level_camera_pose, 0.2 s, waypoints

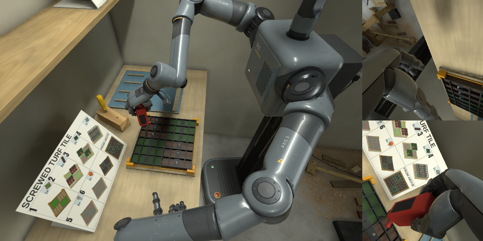R -173 578 530, -6 96 26, -97 1 -25, 35, tips 16 21 123, 26 73 125, 6 73 124, -14 43 57. L -48 689 191, -1 24 97, -77 -63 14, 94, tips 17 8 123, 29 -101 125, 6 -103 125, -13 -40 67. Base. Camera 1726, 0 77 63, 100 0 0
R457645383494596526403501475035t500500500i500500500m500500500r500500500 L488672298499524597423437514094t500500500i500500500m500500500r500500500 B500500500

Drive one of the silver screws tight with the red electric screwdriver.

R467645375499596527401502490020t507548478i498472491m500474489 L488672298498524597423437514094
